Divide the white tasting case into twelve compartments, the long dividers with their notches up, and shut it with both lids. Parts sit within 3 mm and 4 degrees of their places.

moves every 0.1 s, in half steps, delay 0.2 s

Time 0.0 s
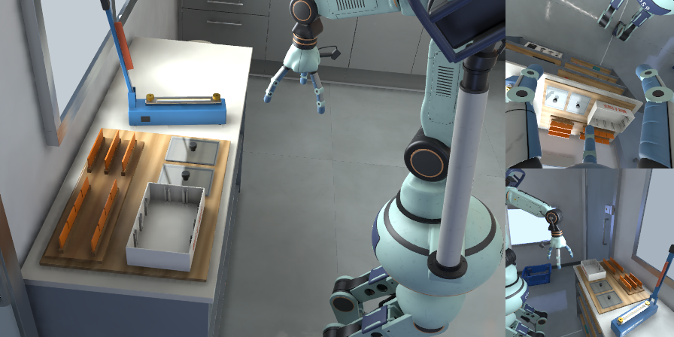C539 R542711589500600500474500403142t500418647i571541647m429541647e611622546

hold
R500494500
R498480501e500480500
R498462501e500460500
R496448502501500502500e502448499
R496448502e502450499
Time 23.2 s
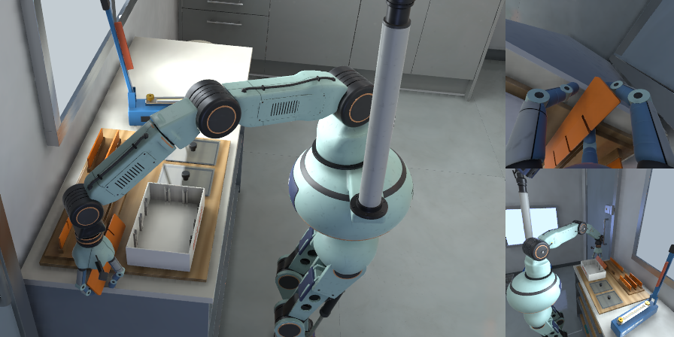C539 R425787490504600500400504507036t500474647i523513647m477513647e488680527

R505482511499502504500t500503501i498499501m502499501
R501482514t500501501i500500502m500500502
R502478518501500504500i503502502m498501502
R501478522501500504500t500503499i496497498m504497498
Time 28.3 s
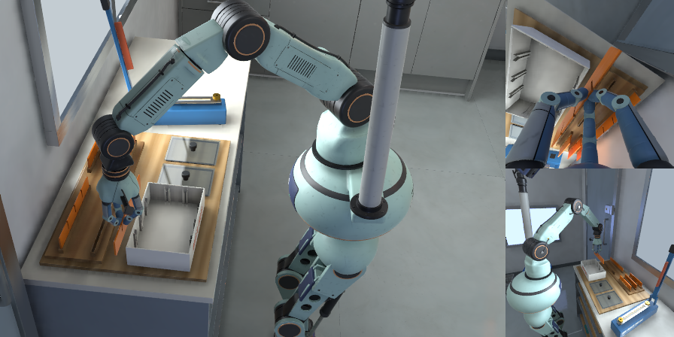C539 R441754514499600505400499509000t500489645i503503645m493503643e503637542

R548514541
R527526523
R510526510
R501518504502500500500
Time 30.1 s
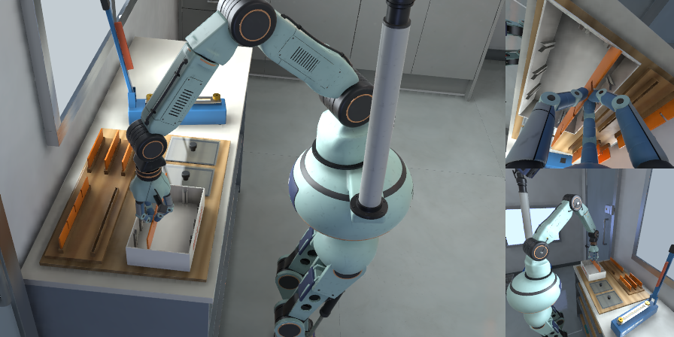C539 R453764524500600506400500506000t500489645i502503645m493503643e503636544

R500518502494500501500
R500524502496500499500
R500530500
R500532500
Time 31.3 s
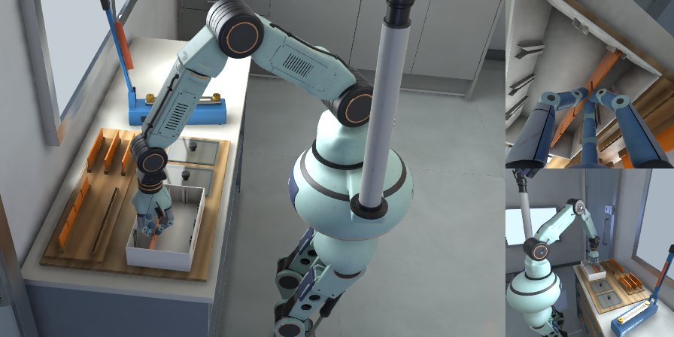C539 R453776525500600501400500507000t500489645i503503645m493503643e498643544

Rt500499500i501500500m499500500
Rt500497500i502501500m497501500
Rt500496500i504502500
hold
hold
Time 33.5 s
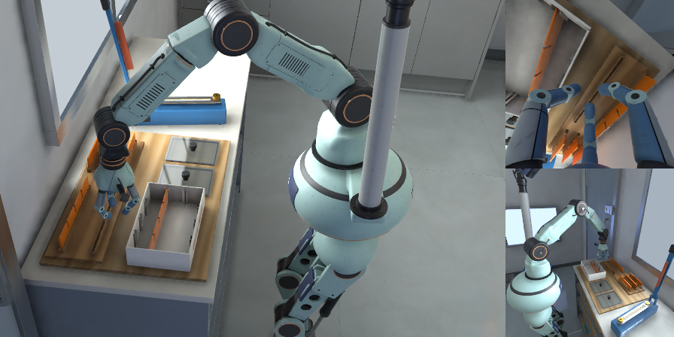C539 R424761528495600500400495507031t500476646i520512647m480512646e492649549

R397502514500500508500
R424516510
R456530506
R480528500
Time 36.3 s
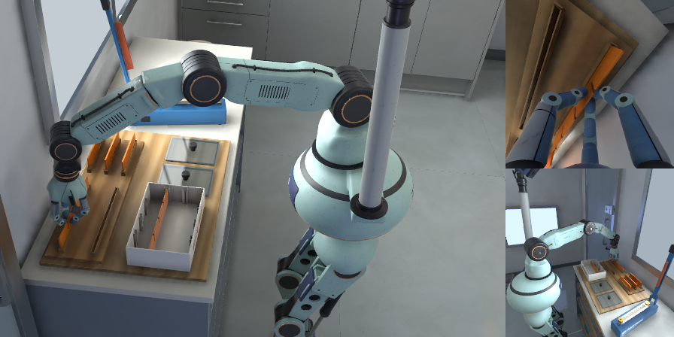C539 R397776531490599500401490507006t500488647i508505648m491506647e480678549

Rt500506498i494496496m505497497
Rt500515492i484490488m516491488
R500496500t500523486i473484476m526485477
R500480500t500527482i468481469m530483471
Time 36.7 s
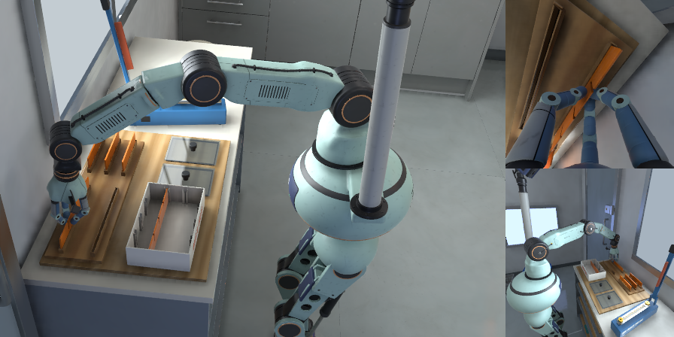C539 R398776531490599500401490507001t500488647i505503647m494504646e480678549

R500462500t500526483i469482470m530483472
R500442500502500500500i469482471
R504426499m529483473
R524424497502500498500
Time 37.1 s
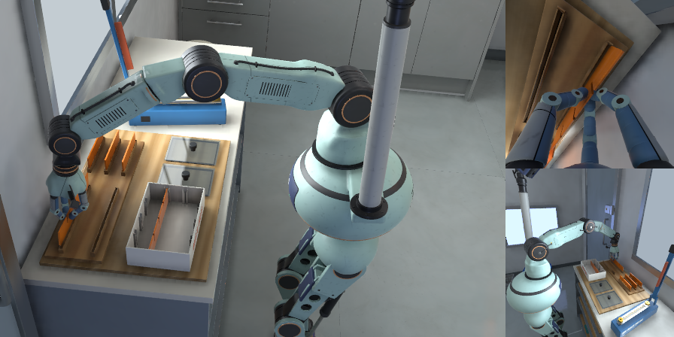C539 R397768531490599501401490507000t500489646i504503646m495503645e482673550

R550430493503500495500
R578458491503500493500
R598484489503500493500
R604498487503500493500
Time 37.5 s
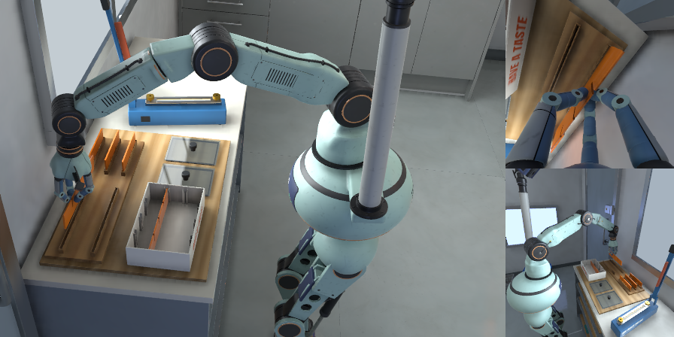C539 R408754530492600502401492507000t500489646i504503646m495503645e488655549

R606500487503502493500
R610500486503502493500
R606498487503500493500
R606498487503500493500
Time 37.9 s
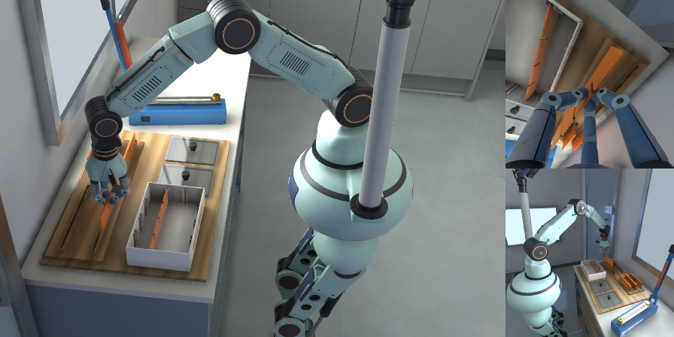C539 R431754528495600504400495508000t500489646i504503646m495503645e499639548

R606500489503500493500
R606500487503500493500
R598502489503500495500
R572514492
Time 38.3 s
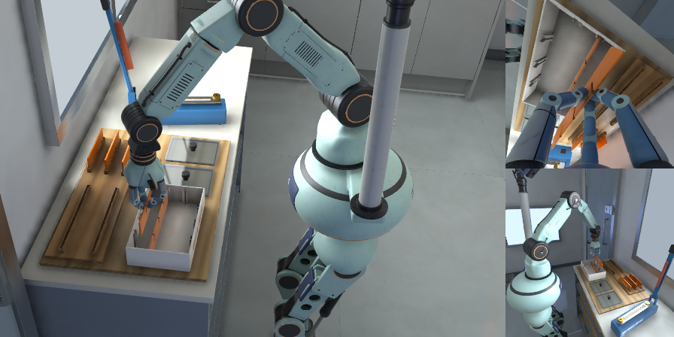C539 R455754526499600506400498508000t500489646i504503646m495503645e509629547

R546526494
R520526498
R506518499
R500510500500502498500
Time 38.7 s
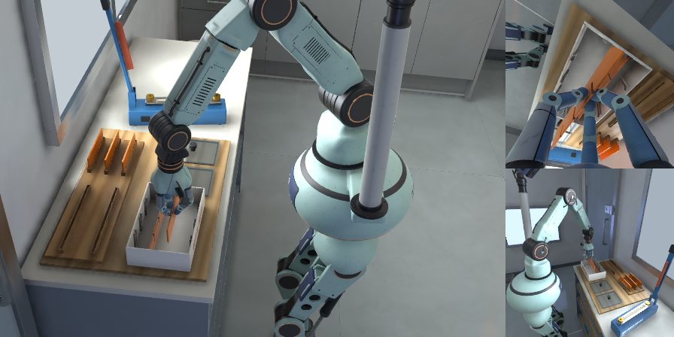C539 R466758525500600507400499508000t500489646i504503646m495503645e512627545

hold
hold
hold
hold
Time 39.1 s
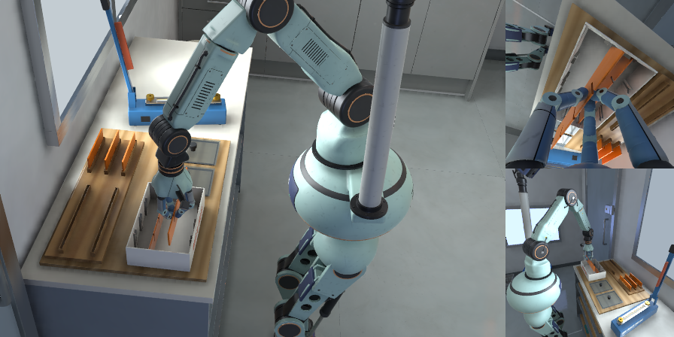C539 R466759525501600507400500508000t500489646i504503646m495503645e511628545

R498512498503498503500
R496524499505498505500
R498526498505498503500
R500520498
R501514496
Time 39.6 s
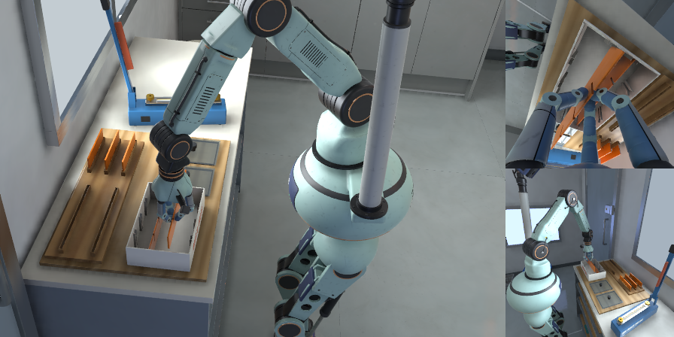C539 R465763524498600509400498507000t500489646i504503646m495503645e509630543

R501508494
R499508496496500501500
R500510500494500501500
R498514502494500501500
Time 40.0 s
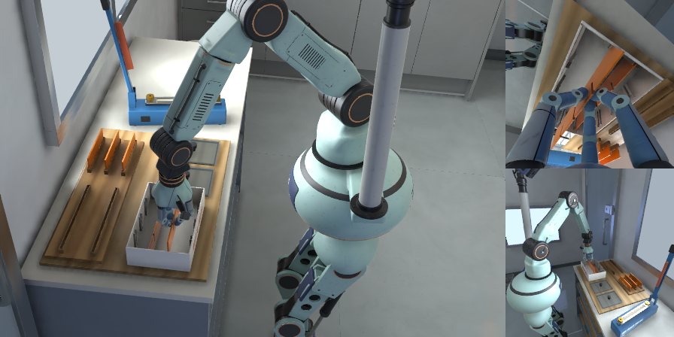C539 R466766524498600508400497507000t500489646i504503646m494503645e508632542

R498518502494500501500
R500524502
R500528500496500501500
R500530500
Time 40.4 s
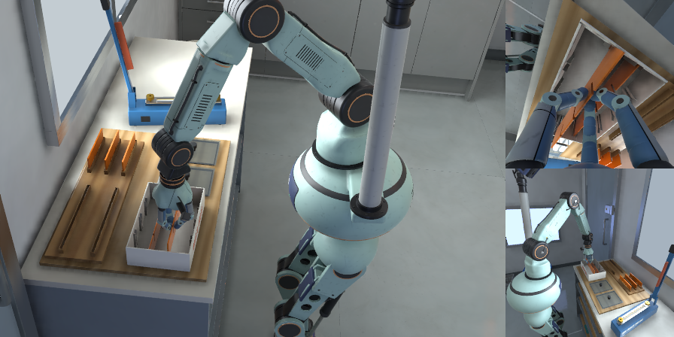C539 R465770524497600505400497507000t500489646i504503646m494503645e506634542

R500530500
R500524500
R500518500
R500510500
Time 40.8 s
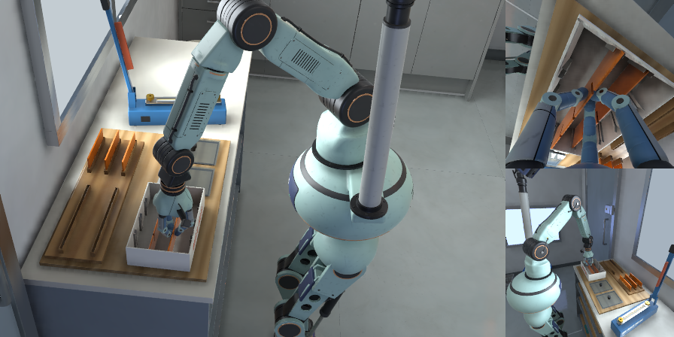C539 R465776524497600503400497507000t500489646i504503646m494503645e503638541

R500506500
hold
hold
Rt500520488i476485480m523487481
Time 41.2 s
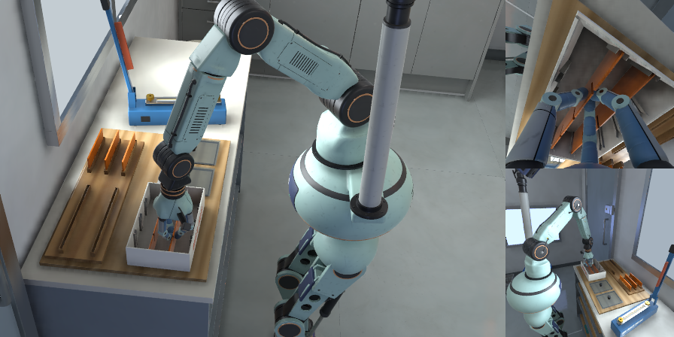C539 R465778524497600503400497507000t500489646i504503646m494503645e502639541

Rt500507497i491495495m509495495
Rt500499500i501500500m499500500
Rt500497500i503501500m498501500
Rt500496499i504502499m496502499
Rt500494500i507504500m494503500
Ri508504500m494503500
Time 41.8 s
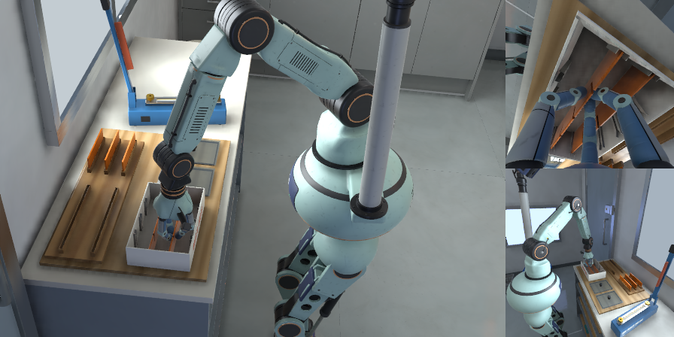C539 R465778524497600503400497507006t500486646i507505646m492505646e502639541

Rt500500501m496502501
Ri503501500
R500498500
Rm499501500
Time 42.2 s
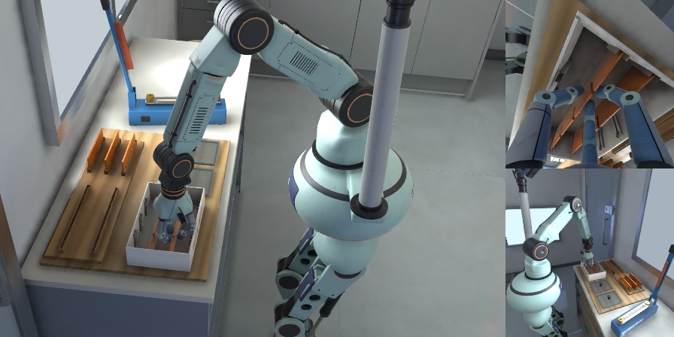C539 R465778524497600503400497507017t500483647i514509646m486508646e502639541

R500496502
R500490500
R500474500
R500458502t500494500i505503501m495503501
